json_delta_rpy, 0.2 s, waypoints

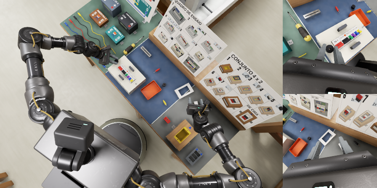R 563 -285 1059, 64 30 -71, 42 -91 0, 58. L 530 283 973, 33 -56 -76, -87 -50 0, 25. Base. Camera 218 -131 2184, 17 12 -98, 55 -83 0

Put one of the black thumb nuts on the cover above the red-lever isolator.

{"right": {"position": {"x": -0.1, "y": 0.1, "z": 0.1}}, "left": {"position": {"x": -1.8, "y": -2.5, "z": -3.2}, "grip": 0.12}}
